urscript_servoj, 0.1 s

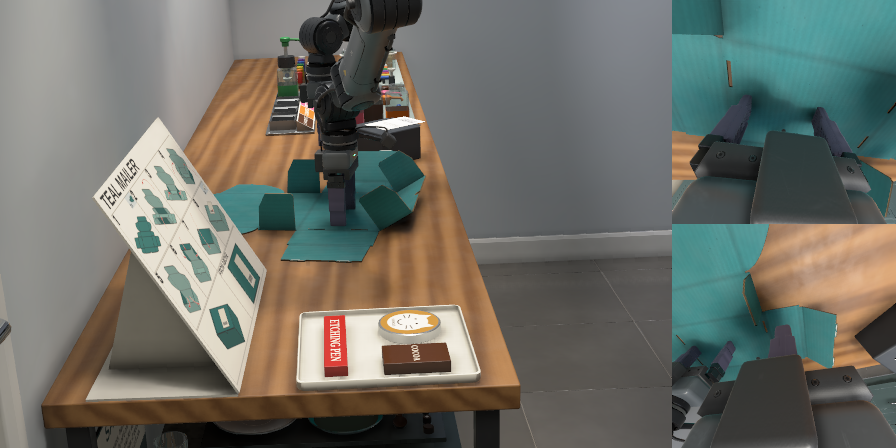R joints -31 21 -28 105 -9 -67 42, 162 -157 100, 0 3 -100, 0 -100 -3, 0. L joints -16 14 -62 79 14 -58 50, 94 42 15, 0 0 -100, 0 -100 0, 88. Torso joints 738. Base. Camera -267 1850 607, 19 -93 -32, -98 -19 -5
servoj([-0.5408, 0.3633, -0.4835, 1.8360, -0.1526, -1.1733, 0.7342]) # right
rq_move(255) # right
servoj([-0.2742, 0.2501, -1.0737, 1.3840, 0.2444, -1.0194, 0.8760]) # left
rq_move(15) # left
set_torso([0.738])
set_base([0.000, 0.000, 0.0000])

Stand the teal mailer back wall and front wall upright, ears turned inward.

servoj([-0.4512, 0.2534, -0.4116, 1.7674, -0.2443, -1.2248, 0.7074]) # right
servoj([-0.2728, 0.2394, -1.0642, 1.3527, 0.2330, -0.9876, 0.8822]) # left
rq_move(16) # left
set_base([0.000, 0.000, -0.0001])
